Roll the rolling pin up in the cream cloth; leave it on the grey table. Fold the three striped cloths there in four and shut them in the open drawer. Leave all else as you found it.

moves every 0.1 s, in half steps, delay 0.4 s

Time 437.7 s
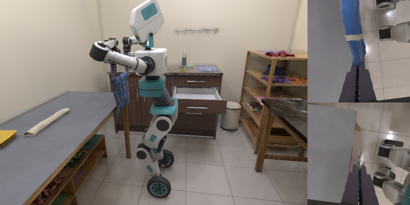C521 R436582663493600501598507484003e470514731 L423582583493600501598507484003e424521508

R492560501500500503500e496450466 L492562501
R479556504e487456462 L478556503500500503500
R467550507501500506500e480468461 L465550506501500506500
R455546508501500506500e475480465 L457546506502500507500
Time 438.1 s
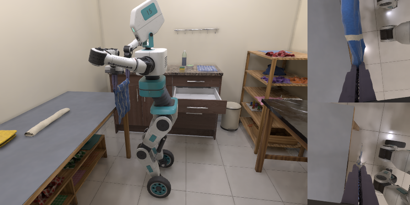C521 R437599663493600501598507484003e468515731 L424599583493600501598507484003e422528507

R450540509501500506500e468496472 L450540509502500507500
R444536509501500506500e466514486 L444536509501500506500
R439534510501500508500e468536502 L439534510501500506500
R436530510501500508500e470554515 L436530510501500508500
